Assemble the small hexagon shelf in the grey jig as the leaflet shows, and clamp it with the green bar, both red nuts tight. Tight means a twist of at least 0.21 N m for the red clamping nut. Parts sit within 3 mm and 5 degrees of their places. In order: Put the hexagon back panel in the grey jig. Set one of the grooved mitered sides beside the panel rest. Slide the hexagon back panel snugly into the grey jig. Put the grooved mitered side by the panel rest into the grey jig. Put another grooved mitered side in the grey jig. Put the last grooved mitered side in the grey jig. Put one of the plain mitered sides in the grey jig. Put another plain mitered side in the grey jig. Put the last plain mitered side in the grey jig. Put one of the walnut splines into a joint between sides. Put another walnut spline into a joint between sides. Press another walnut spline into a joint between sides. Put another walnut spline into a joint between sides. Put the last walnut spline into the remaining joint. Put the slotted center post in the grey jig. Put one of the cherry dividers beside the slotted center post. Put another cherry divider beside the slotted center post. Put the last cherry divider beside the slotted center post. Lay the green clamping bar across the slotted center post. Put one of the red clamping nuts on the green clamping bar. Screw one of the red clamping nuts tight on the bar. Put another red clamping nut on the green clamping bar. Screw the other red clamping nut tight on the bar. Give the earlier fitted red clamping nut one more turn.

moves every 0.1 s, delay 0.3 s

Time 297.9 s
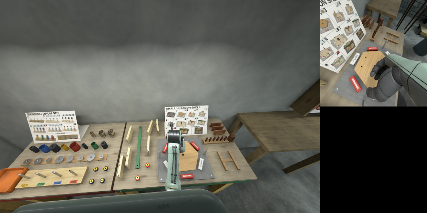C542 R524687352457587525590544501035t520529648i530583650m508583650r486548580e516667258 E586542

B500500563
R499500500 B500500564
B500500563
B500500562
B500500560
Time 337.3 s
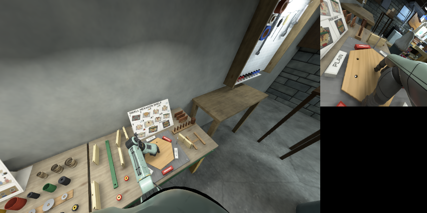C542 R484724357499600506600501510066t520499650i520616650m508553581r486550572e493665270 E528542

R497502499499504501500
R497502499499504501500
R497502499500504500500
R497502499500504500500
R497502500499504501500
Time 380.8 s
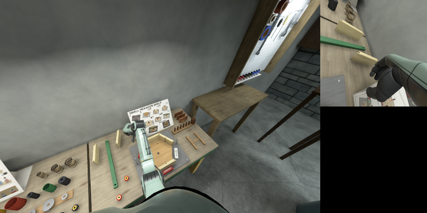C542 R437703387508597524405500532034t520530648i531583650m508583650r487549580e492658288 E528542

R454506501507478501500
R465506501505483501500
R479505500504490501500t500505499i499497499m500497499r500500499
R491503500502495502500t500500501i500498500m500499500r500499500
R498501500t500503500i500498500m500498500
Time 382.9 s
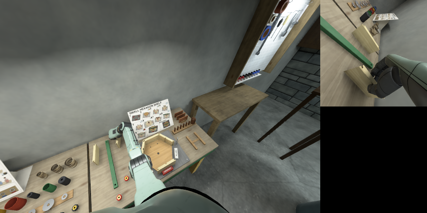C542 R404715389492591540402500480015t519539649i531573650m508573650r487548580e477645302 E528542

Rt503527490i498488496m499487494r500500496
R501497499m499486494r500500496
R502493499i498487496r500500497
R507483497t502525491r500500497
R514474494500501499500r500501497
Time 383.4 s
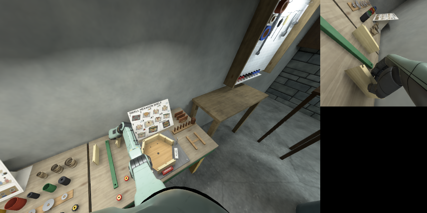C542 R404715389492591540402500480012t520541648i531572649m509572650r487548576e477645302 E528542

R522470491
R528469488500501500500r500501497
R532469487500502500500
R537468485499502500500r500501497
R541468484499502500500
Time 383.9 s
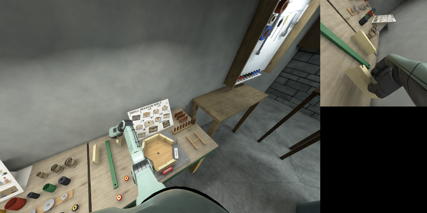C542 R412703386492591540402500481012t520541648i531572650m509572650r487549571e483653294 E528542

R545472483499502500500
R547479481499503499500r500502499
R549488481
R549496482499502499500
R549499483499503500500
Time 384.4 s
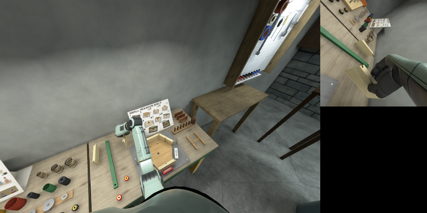C542 R434686376493591541401499484012t520541648i531572650m509572650r487550568e494660284 E528542

R550500484500503500500
R550500484500503499500
R550500485499503499500
R550500487499502499500
R551501488499503499500
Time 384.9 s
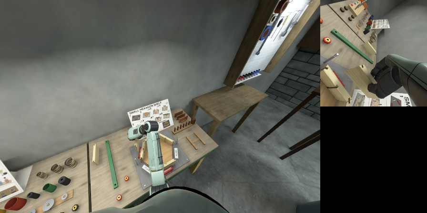C542 R461684367495591541401499489012t520541648i531572650m509572650r487552567e504665272 E528542

R551501489499503499500
R552500490500503499500
R552500491500503499500
R552501493499503499500
R552500494499503499500
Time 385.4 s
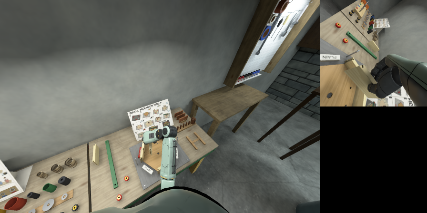C542 R489684360497591541400499494012t520541648i531572650m509572650r487552567e511667265 E528542

R552500495499503499500
R551501497499503499500
R548501498500503499500
R537505498500503499500
R526510498
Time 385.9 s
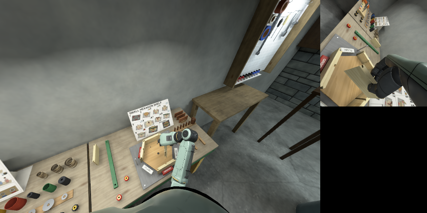C542 R518685356499591541400499500012t520541648i531572650m509572650r487552567e518666266 E528542

R514521499
R505531500
R500534500
R500530500
R500520499
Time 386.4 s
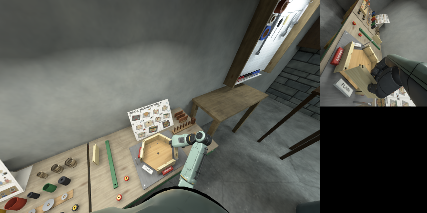C542 R533692355501591541400500503012t520541648i531572650m509572650r487552567e521666266 E528542

R500510499
R500503500500501500500
R500501500t501525491
hold
hold
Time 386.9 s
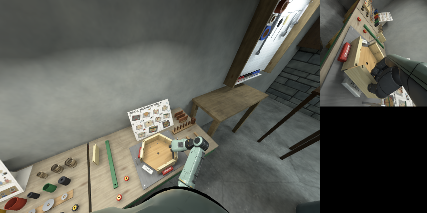C542 R533703355501591541400500503012t520541648i531572650m509572650r487552567e520667264 E528542

hold
R496500501500499501500
R492501502500498501500
R493504502500498501500
R496507501
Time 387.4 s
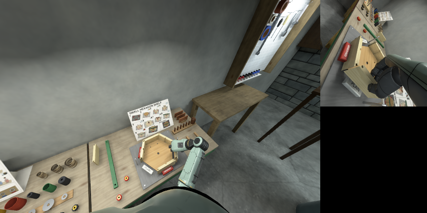C542 R533704355501591541400500503012t519541648i531572650m509572650r487552567e520667263 E528542

R499510500
R500513500
R500514500
R500512500
R500507500
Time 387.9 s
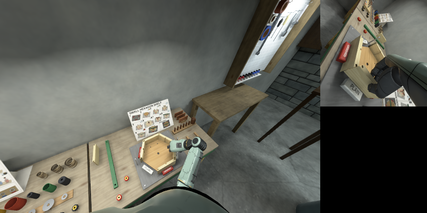C542 R530708356499591541400498501012t519541648i531572650m509572650r487552567e519667263 E528542

hold
hold
R500500499
hold
R500500499
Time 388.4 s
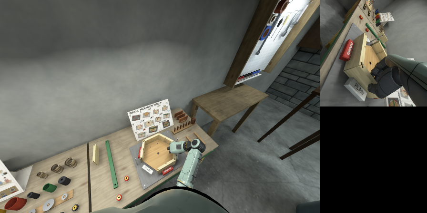C542 R530712356499591541400498501012t519541648i531572650m509572650r487552567e519667263 E528542

Rt501519494i499491497m499490496
Rt500506498i500497499m499496498
Rt500499500i500501500m500501500
hold
Ri500501500m500501500
Rt500499500i500501500m500501500
Rt500498500i500503500m500503500
Rt500493500i500507500m500508500r500498503
Rt500493500m500507500r500497507
Rt500495500r500497509
Rt500499500m499501500r500498508
Rr500500505
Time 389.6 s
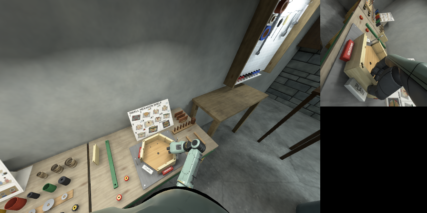C542 R530712355499591541400498501028t519533648i531579650m509580650r487550570e519667263 E528542

Rt500499500i500501500m500501500r500500503
R500497500t500498500i500502500m500502500
R499492500r500500501
R499482500
R498473500
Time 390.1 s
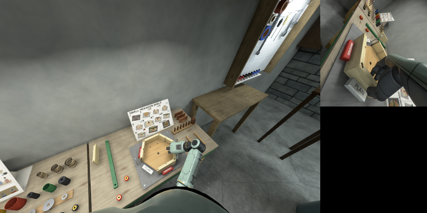C542 R530712355499591541400498501031t519531648i531581650m508582650r487548579e519667263 E528542

R490472500499499500500
R479476499498498500500
R465485499497497500500
R453493499496497500500
R448498498496496500500
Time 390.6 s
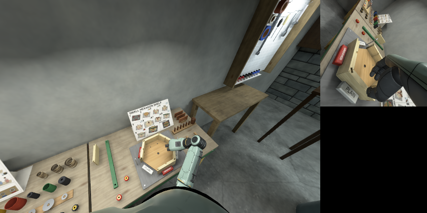C542 R525699355499592539400499500034t519530648i531583650m508583650r487549579e518667264 E528542

R447500497496496501500
R446500498496496501500
R446499498497496501500
R446500498497496501500
R445500498496496500500
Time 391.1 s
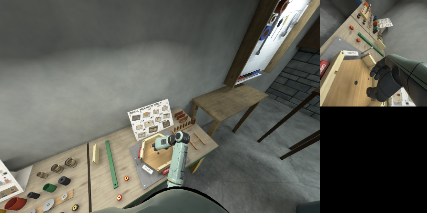C542 R500697354497595532400499494034t519530648i531583650m508583650r487549579e513668263 E528542

R445500498496496500500
R446500498496496501500
R446500498496496501500
R446500498497496500500
R446499498497496500500
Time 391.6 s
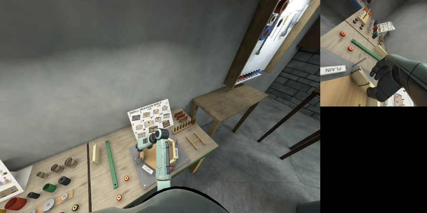C542 R470697352497597525401500487034t519530648i531583650m508583650r487549579e507667265 E528542

R446500498496496501500
R445500499496496501500
R446500499496496500500
R446499498496496500500
R445499498497496500500
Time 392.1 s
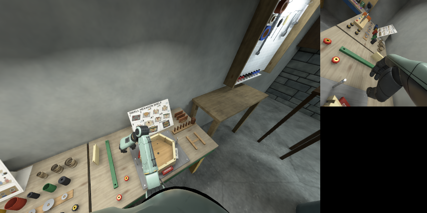C542 R436697351496599516402500479034t519530648i531583650m508583650r487549579e496664275 E528542

R445500498497496500500
R445500499496496500500
R446499499496496500500
R446499498497497500500
R447499498497497500500
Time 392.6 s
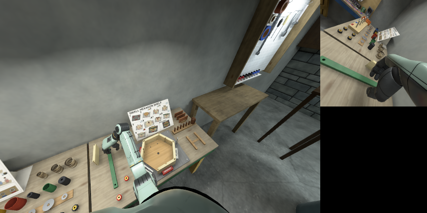C542 R409698349498600509404500472034t519530648i531583650m508583650r487549579e484658284 E528542

R450499499497497500500
R455499499498497500500
R460500499498497500500
R471500500498498500500
R484499500
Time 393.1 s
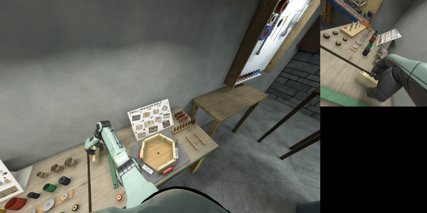C542 R380697348500600502406500466034t519530648i531583650m508583650r487549579e465644295 E528542

R493499500
hold
hold
hold
hold
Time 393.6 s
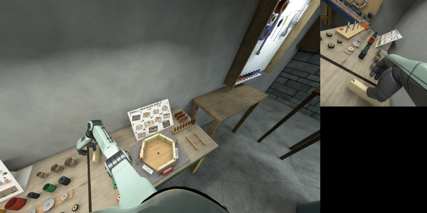C542 R369697347500600500407500463034t519530648i531583650m508583650r487549579e454633301 E528542

R500503500
R500509500e500508501
R500516500e500517501
R501520500e500521500
R500517500e500519500
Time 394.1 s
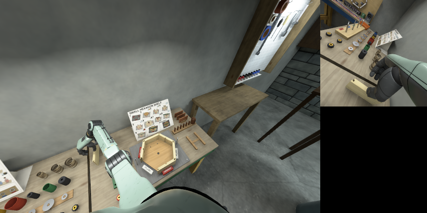C542 R369698348500600500407500463034t519530648i531583650m508583650r487549579e454633301 E528542

R500510500e500512500
hold
hold
hold
hold
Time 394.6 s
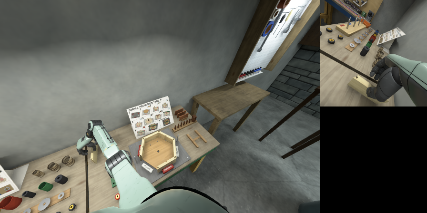C542 R369697347500600500407500463034t519530648i531583650m508583650r487549579e454633301 E528542

R500500500500499500500i500499500m500499500
R501501501t501502500
R501501502t501507499i499496499m500496499r500500499
R501502501t500501500i500499500m500499500r500500501
R500502500t501506499i500496499m500496499r500500499
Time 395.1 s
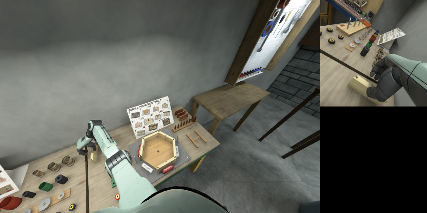C542 R369698348500600500407500462033t519530648i531582650m508583650r487549579e454632301 E528542

Rt500498500i500501500m500500501r500500501
R500500500m500501500
Rt499497501i500502501m500501500
hold
hold
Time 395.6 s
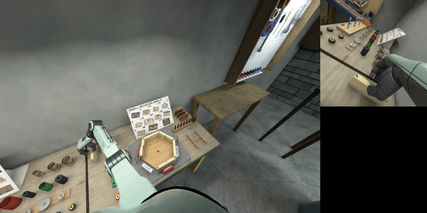C542 R369698348500600500407500463028t520533648i531580649m508580650r487549580e454632302 E528542

R500508500
R500516500t500502500i500497500m500499500
R500518499t500506500i500494500m500495500
R500515500t500509500i500491500m500492500
R500508500i500494500m500490500
R500502500i500494500m500495500
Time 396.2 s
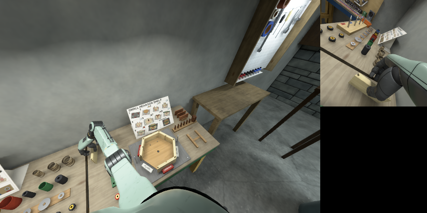C542 R369703348500600500407500463028t519533649i531580650m508580650r487549580e453631302 E528542

Rt500501500i500498500m500500499
Rt501511497i499494498m500497498r500500498
Rt502522492i498490496m499492496r500500496
Rt503528489i498486495m499488495
Ri498486495m499488495r500500496
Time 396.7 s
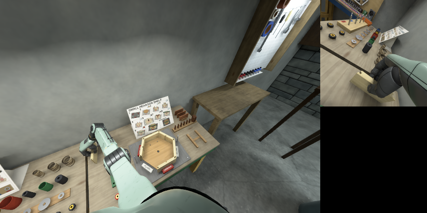C542 R369706348500600500407500463015t519538649i531572651m508573650r487549580e452630303 E528542

R501498500t503526490i497485495m499487495r500500497
R501497500r500500497
R500494500r500501497
R500491500
R500492500i498485494r500501497
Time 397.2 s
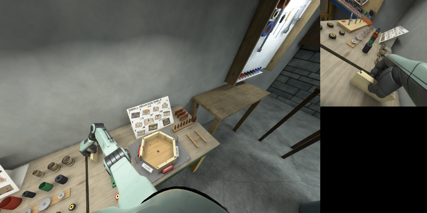C542 R369706348500600500407500463012t519541648i531572650m508572650r487549574e453630302 E528542

R500495500
R500497500r500501497
hold
hold
R500499500r500501499
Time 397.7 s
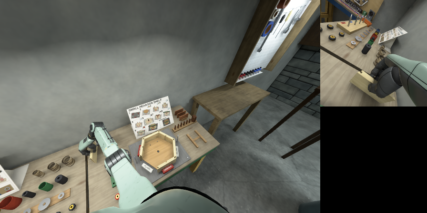C542 R369703348500600500407500463012t519541648i530572650m507572650r487550570e453631302 E528542

R500494500e500496499
R500486499e500488499
R500481500e500481500
R500481500e500480500
R500486500e500485500
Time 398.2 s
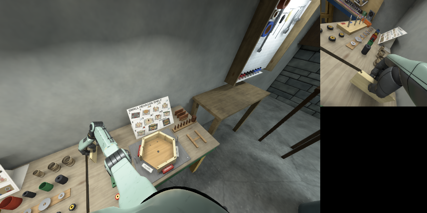C542 R369702348500600500407500463012t519541648i530572650m507572650r487551568e453631302 E528542

R500494500e500493500
Re501499500
hold
hold
R501499499
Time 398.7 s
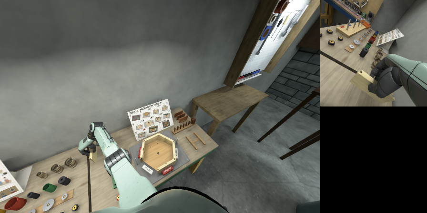C542 R369703348500600500407500463012t519541648i530572650m507572650r487551568e453631302 E528542

R503498499500502500500
R506498499500504500500
R512499498500508500500
R518499497500512500500
R521498496500513500500
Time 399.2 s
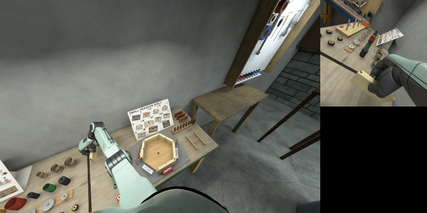C542 R370702348500600500406500465012t519541648i530572650m507572650r487551568e454632301 E528542

R523496496500515500500
R526496495500517500500
R528495495500519500500
R530493494500521500500
R532491494500522499500
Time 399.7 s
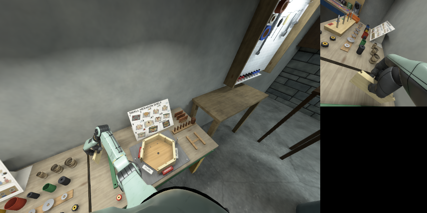C542 R381701346500600500401500489012t519541648i530572650m507572650r487551568e465647291 E528542

R535489494500523499500
R538486494500525499500
R540485493499526499500
R540484493500527499500
R539483494500527499500
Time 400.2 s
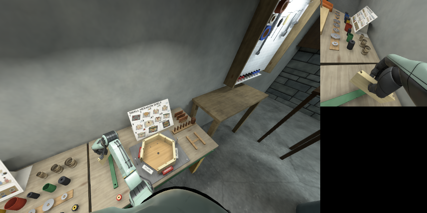C542 R399696343499600500405499531012t519541648i530572650m507572650r487551568e481661276 E528542

R539483493500527499500
R539484493500527499500
R539484494499527499500
R540484494499527498500
R540485494500527498500
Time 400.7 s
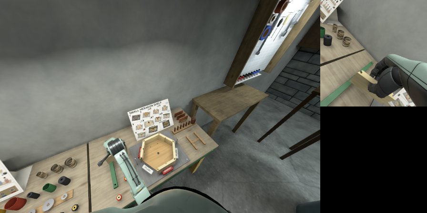C542 R421686339499600500433499575012t519541648i530572650m507572650r487551568e493667261 E528542

R539487494500527498500
R539488494499527499500
R539490493499527499500
R540493494500527498500
R540496494500527498500
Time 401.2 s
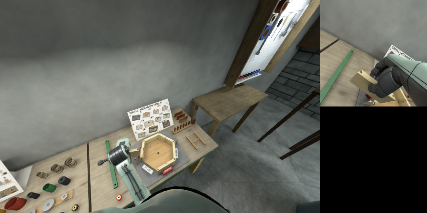C542 R446677335498600500485499599012t519541648i530572650m507572650r487551568e501669251 E528542

R539497494499527498500t502526490m500487494
R537501494499525498500
R534507495499523498500
R526518496499518499500
R516529498499511499500
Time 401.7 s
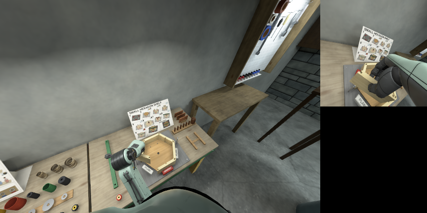C542 R465675331498600501531500595012t519541648i530572650m508572650r487551568e504669248 E528542

R508537499499505498500
R502541499500502499500
R500540500
R500535500
R500524500
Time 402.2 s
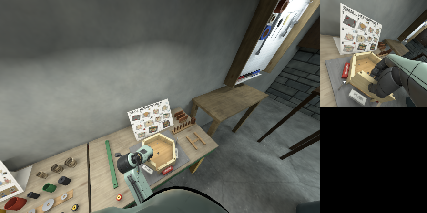C542 R476689330500600500553500585012t518541648i530572650m508572650r487551568e509669241 E528542

R499512500
R499505500
hold
hold
R502502503500500498500
